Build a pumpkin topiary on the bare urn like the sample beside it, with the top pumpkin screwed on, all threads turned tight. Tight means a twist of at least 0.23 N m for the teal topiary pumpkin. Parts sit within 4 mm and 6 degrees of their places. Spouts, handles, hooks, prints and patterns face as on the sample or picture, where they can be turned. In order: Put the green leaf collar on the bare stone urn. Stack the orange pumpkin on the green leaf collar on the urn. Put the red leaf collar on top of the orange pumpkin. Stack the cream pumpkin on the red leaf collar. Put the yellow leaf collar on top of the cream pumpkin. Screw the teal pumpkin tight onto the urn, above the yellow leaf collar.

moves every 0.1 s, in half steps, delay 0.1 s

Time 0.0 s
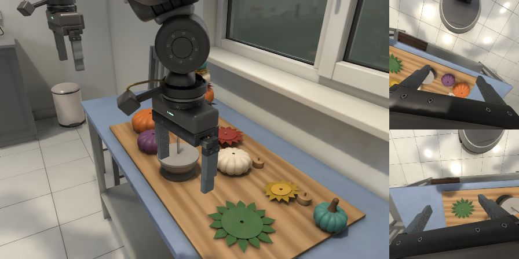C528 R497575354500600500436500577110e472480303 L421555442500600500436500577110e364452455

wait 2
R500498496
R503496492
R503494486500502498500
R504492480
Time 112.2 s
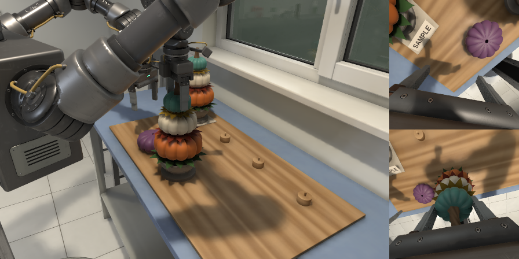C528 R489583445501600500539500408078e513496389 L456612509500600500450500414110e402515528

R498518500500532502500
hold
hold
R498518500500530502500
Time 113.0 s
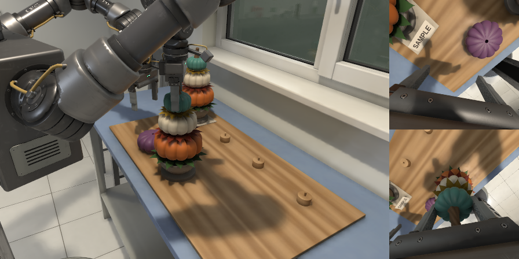C528 R489583445501600500494500400078e513497390 L456612509500600500450500414110e402515528

R498518500500506502500
hold
hold
R498508500
R498502500500504502516
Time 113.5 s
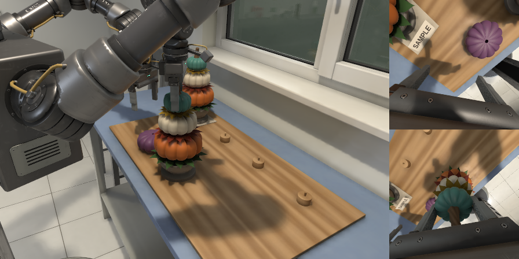C528 R489583445501600500493500400078e513497390 L456612509500600500450500414110e402515528

R498500500
hold
hold
hold
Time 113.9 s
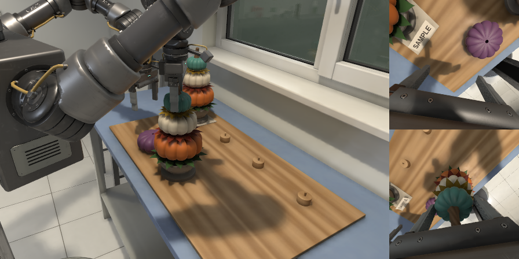C528 R489583445500600500493500400094e513497390 L456612510500600500450500414110e402515528

hold
R500484500
R500464500
R500434500
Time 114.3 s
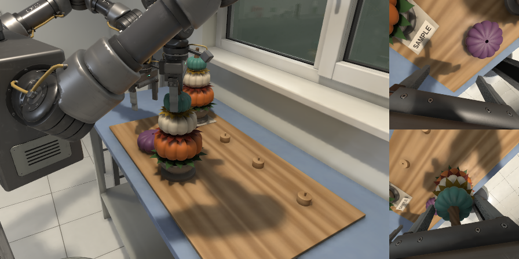C528 R489582445500600500492499400094e513496389 L456612510500600500450500414110e402515528

R500414496e465456469
R501400484e454448456
R505402468e445444441
R514430435e463464416
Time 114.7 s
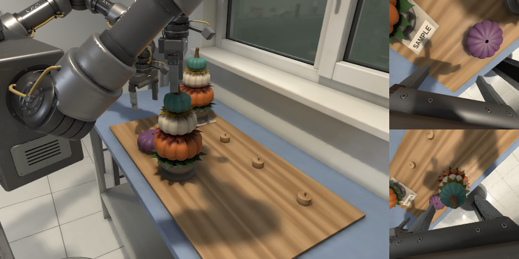C528 R490566444500600500492500400094e506488383 L456612510500600500450500414110e402515528

R522464406e489492399
R527490394500500500500e505516396
R527498402e506522406
R519500425
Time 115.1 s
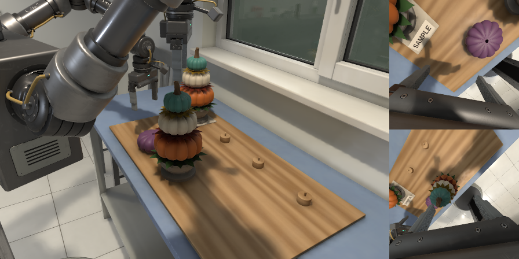C528 R493556428500600500492500400094e502485364 L456612509500600500450500414110e402515528

R510498451
R504500476
hold
hold
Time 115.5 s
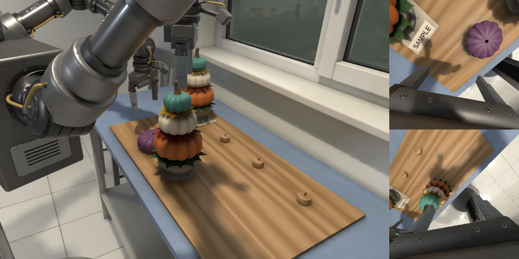C528 R496555416500600500492500400094e503488352 L456612509500600500450500414110e402515528

R500500500
hold
hold
hold
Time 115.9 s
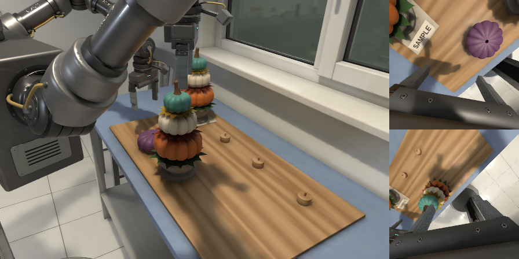C528 R496556416500600500492500400094e503488353 L456612510500600500450500414110e402515528

hold
hold
hold
hold
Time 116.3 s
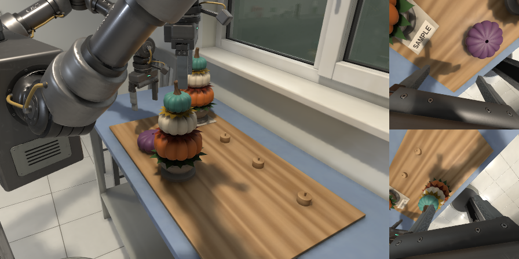C528 R496556416500600500492500400094e503488353 L456612510500600500450500414110e402515528

hold
hold
hold
hold
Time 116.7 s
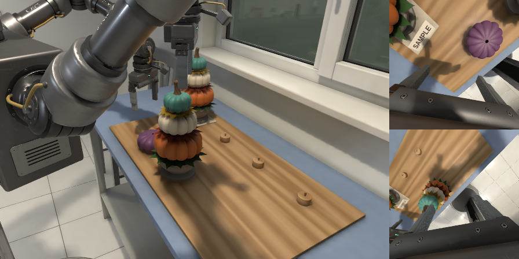C528 R496556416500600500492500400094e503488353 L456612509500600500450500414110e402515528

done
